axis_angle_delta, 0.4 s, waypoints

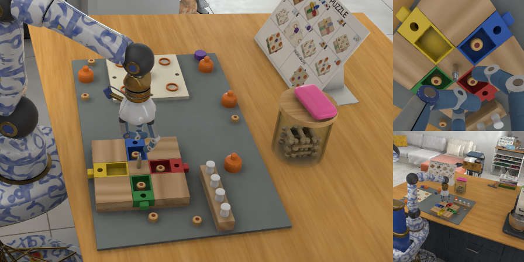R 336 -175 121, 3 2 -100, 99 15 3, 34, tips 0 19 122, 24 14 146, -24 14 147. Base. Camera 17 -1304 1152, 30 71 -64, 94 -32 9

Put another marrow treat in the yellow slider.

position: -0.7 -8.2 0.0; rotation: 0.00 0.04 -1.00 30.8; gripper: 3.5; thumb: 0.0 0.0 -0.1; index: 0.1 0.1 0.0; middle: 0.0 0.0 -0.1
base: 0.0 0.0 0.0
